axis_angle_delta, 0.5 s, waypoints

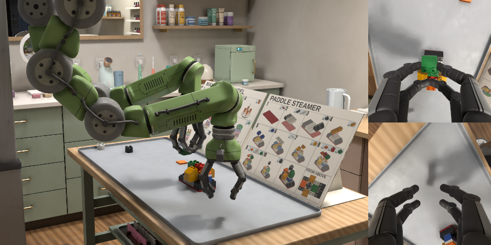R 419 -302 898, 0 0 -100, -79 62 0, 42, tips 18 -29 147, 18 29 146, -18 29 147, -18 -29 146. L 478 -15 937, 0 0 -100, 100 8 0, 25, tips 18 19 146, 18 -22 146, -18 -4 140, -18 6 141. Base. Camera -249 -1289 1348, 48 85 -21, 87 -49 0

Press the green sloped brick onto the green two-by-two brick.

right position: 0.0 0.0 0.0; gripper: 4.2; thumb: 0.0 -0.1 0.0; index: 0.0 0.0 0.0; middle: 0.0 0.0 0.0; ring: 0.0 0.0 0.0
left position: 1.3 -3.5 -0.7; rotation: -0.16 -0.14 -0.98 3.0; gripper: 1.0; thumb: 0.0 -3.0 -1.5; index: 0.0 4.5 -2.6; middle: 0.0 2.4 -1.6; ring: 0.0 -2.6 -1.7
base: 0.0 0.0 0.0
